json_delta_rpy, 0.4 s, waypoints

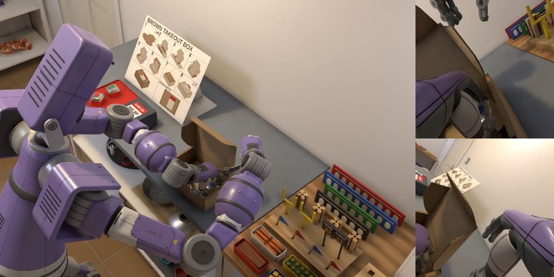R 593 -217 190, 29 26 -92, 59 71 39, 63, tips 15 8 125, 21 85 125, 4 85 125, -13 86 121. L 509 -148 37, 21 1 -98, -98 -6 -21, 49, tips 15 -13 124, 21 -77 125, 4 -77 125, -13 -73 121. Base. Camera -172 -927 1272, 46 55 -69, 77 -63 1

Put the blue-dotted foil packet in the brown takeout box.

{"right": {"position": {"x": 0.7, "y": 0.5, "z": -0.5}, "rotation": {"roll": -0.1, "pitch": -0.1, "yaw": 0.4}, "grip": 0.66, "thumb": {"thumb_x": 0.1, "thumb_y": 0.1, "thumb_z": 0.0}, "index": {"index_x": 0.0, "index_y": -0.2, "index_z": 0.0}, "ring": {"ring_x": 0.0, "ring_y": 0.2, "ring_z": 0.0}}, "left": {"position": {"x": 0.0, "y": 0.2, "z": -8.3}, "rotation": {"roll": -0.1, "pitch": 0.0, "yaw": 0.0}, "grip": 0.36, "thumb": {"thumb_x": -1.2, "thumb_y": -10.5, "thumb_z": -1.0}, "index": {"index_x": -0.4, "index_y": 5.1, "index_z": -0.1}, "middle": {"middle_x": 0.2, "middle_y": 3.8, "middle_z": -0.8}, "ring": {"ring_x": 0.1, "ring_y": 1.0, "ring_z": -0.3}}, "base": {"forward": 0.0, "left": 0.5, "turn_left": 0.0}}
